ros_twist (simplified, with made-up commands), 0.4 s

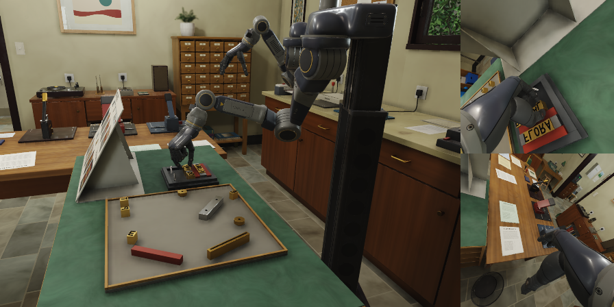R 340 -401 312, 0 0 -100, 97 -26 0, 96, tips 15 -12 123, 21 106 124, 4 106 125, -13 107 122, -28 104 102. L 491 89 39, -18 -3 -98, -91 -36 18, 8, tips 16 -30 124, 15 -62 125, 7 -45 63, -11 -43 56, -22 -42 51. Base. Camera 297 1156 446, 3 -95 -32, -100 -4 2

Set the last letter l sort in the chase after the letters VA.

right_twist: {linear: {x: 0.000, y: 0.000, z: 0.000}, angular: {x: 0.00, y: 0.00, z: 0.00}}
right_gripper: {position: 0.096}
right_thumb: {thumb_x: 0.000, thumb_y: 0.000, thumb_z: 0.000}
right_index: {index_x: 0.000, index_y: 0.000, index_z: 0.000}
right_middle: {middle_x: 0.000, middle_y: 0.000, middle_z: 0.000}
right_ring: {ring_x: 0.000, ring_y: 0.000, ring_z: 0.000}
right_little: {little_x: 0.000, little_y: 0.000, little_z: 0.000}
left_twist: {linear: {x: -0.002, y: 0.002, z: -0.001}, angular: {x: 0.00, y: 0.00, z: 0.00}}
left_gripper: {position: 0.009}
left_thumb: {thumb_x: -0.001, thumb_y: 0.041, thumb_z: 0.012}
left_index: {index_x: -0.006, index_y: -0.040, index_z: 0.013}
left_middle: {middle_x: 0.000, middle_y: 0.000, middle_z: 0.000}
left_ring: {ring_x: 0.000, ring_y: 0.000, ring_z: 0.000}
left_little: {little_x: 0.000, little_y: 0.000, little_z: 0.000}
cmd_vel: {linear: {x: 0.000, y: 0.000}, angular: {z: 0.000}}
